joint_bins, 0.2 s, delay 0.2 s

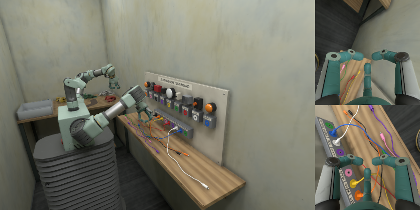R joints 120 7 -109 95 -133 135 95, 501 -104 130, 25 -57 -78, -31 72 -62, 23, tips 0 -19 133, 17 10 133, -17 10 132. L joints 158 57 -129 104 -141 135 40, 435 485 282, 29 51 -81, 40 71 58, 22, tips 0 19 133, 16 -10 133, -17 -9 133. Torso joints 217. Base. Camera 4 -1182 640, 44 84 -31, 88 -48 -4

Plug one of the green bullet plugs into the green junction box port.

116 122 127 115 128 133 144 41 128 128 128 128 128 128 128 128 128 128 128 128 128 128 128 128 40 128 128 128 128 128 128 128 128 128 128 128 128 128
